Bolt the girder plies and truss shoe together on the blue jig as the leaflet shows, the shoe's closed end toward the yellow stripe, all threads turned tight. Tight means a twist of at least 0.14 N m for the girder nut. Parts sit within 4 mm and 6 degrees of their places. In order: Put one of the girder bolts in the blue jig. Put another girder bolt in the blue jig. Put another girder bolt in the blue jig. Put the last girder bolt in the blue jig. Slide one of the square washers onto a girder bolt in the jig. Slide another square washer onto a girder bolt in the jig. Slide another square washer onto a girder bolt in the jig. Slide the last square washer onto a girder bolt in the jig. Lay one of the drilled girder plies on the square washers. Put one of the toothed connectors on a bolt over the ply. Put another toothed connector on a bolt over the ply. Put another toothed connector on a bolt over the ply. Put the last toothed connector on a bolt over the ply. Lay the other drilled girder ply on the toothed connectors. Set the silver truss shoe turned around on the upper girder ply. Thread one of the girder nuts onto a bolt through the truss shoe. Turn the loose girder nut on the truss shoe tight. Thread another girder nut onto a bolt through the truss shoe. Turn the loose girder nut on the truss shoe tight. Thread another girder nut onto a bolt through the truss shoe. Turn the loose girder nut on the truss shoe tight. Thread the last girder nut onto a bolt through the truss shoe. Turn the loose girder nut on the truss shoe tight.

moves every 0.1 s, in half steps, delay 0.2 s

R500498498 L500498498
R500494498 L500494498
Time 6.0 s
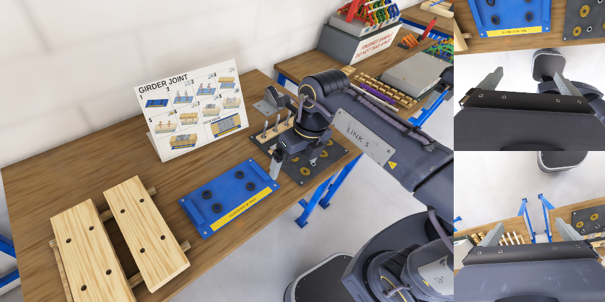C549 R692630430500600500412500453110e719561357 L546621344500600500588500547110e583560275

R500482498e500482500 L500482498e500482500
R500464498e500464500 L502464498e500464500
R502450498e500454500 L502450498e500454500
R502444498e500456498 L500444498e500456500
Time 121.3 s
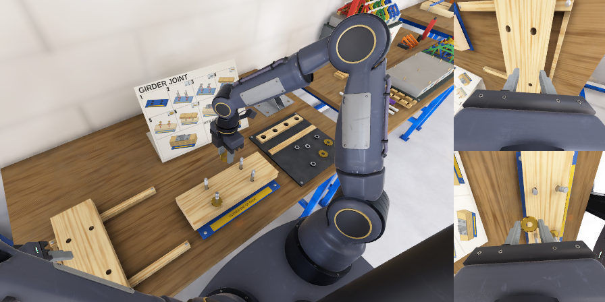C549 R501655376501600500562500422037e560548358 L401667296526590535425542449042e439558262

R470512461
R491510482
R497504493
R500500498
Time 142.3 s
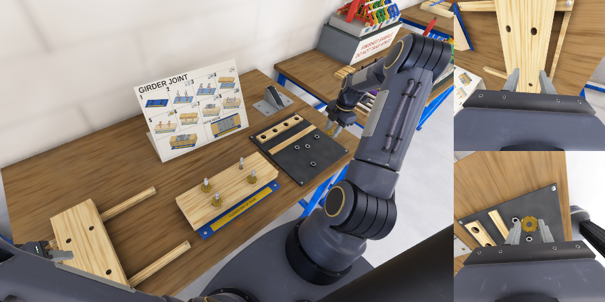C549 R609669429500600500540500408036e601559370 L401667296526590535425542449042e439558262

R380464449
R377480444
R375492442
R378498440
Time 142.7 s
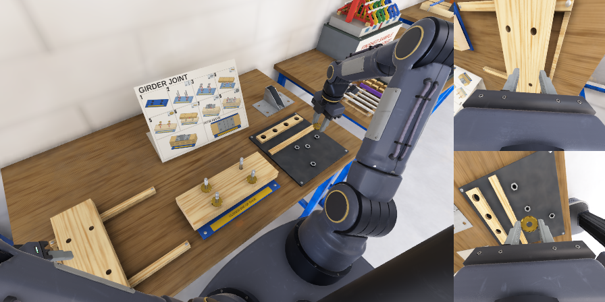C549 R588656420500600500540500408036e595548359 L401667296526590535425542449042e439558262

R378500438
R382498439
R378500436
R383500435
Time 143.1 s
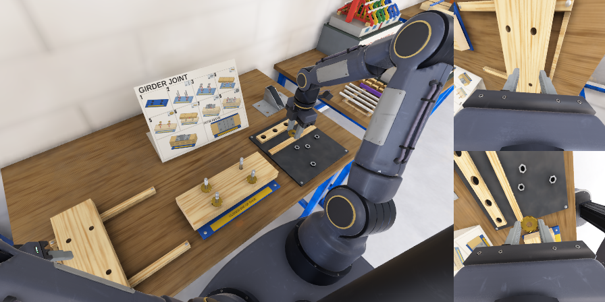C549 R562655408500600500540500408036e589545355 L401667296526590535425542449042e439558262

R381500433
R389498436
R400502442
R421504451
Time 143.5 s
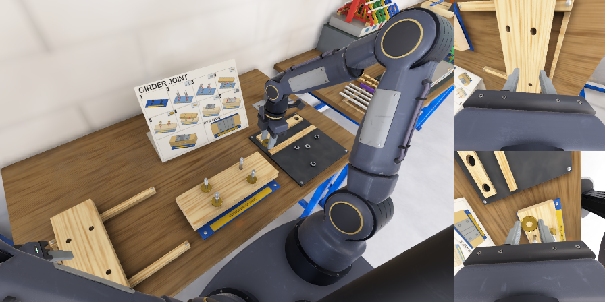C549 R537655395500600500540500408036e580544356 L401667296526590535425542449042e439558262

R448510468
R472512483
R491508494
R498502498
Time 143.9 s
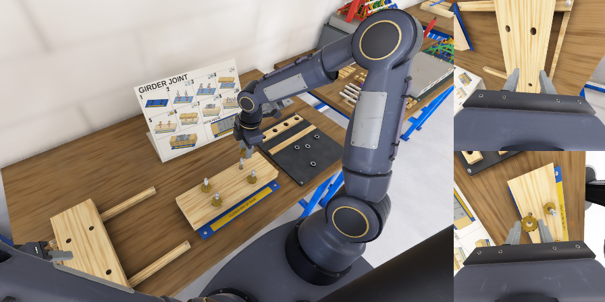C549 R519656384500600500540500408036e571545357 L401667296526590535425542449042e439558262

hold
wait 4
R504500501
R506500501
hold
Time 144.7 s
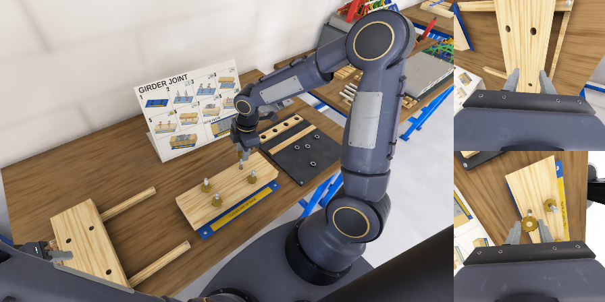C549 R517658384500600500540500408036e569546358 L401667296526590535425542449042e439558262

hold
hold
R500510498
R498522498
R500528498
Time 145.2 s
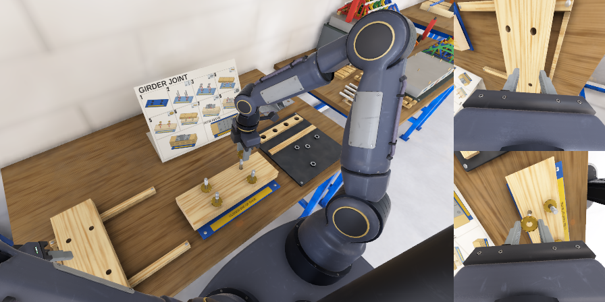C549 R518658384500600500540500408036e569546358 L401667296526590535425542449042e439558262

R500524498
R502528498
R502536500
R502550500
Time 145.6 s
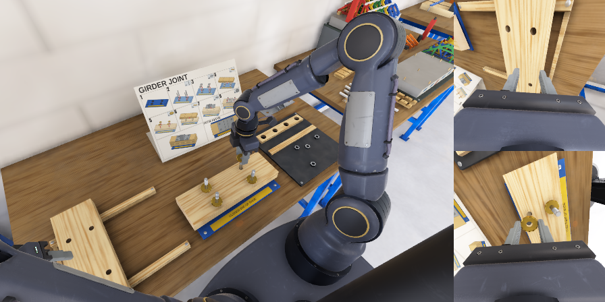C549 R517663384500600500540500408036e566548360 L401667296526590535425542449042e439558262

R502554498
R502544498
R502526498
R502510498
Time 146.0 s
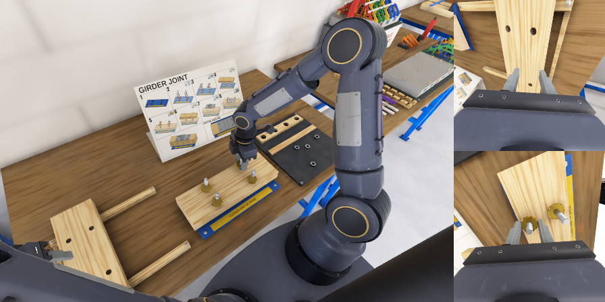C549 R517673384500600500540500408036e561552364 L401667296526590535425542449042e439558262

R502504498
hold
hold
R502500500500500500510
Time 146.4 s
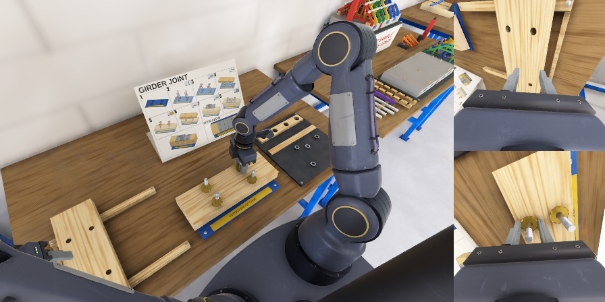C549 R517676384500600500540500408036e559553366 L401667296526590535425542449042e439558262

hold
hold
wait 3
R502490498
R502476498
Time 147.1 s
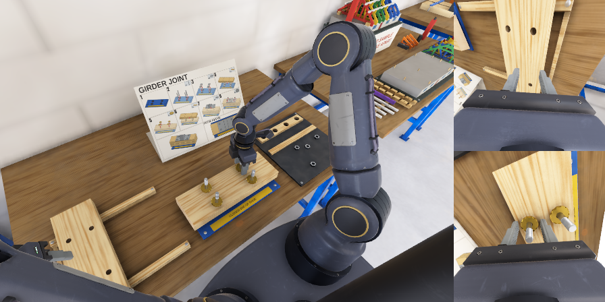C549 R517677384500600500540500408046e559553366 L401667296526590535425542449042e439558262

R500448498
R500414498
R482408485502490502500
R446430459505472507500
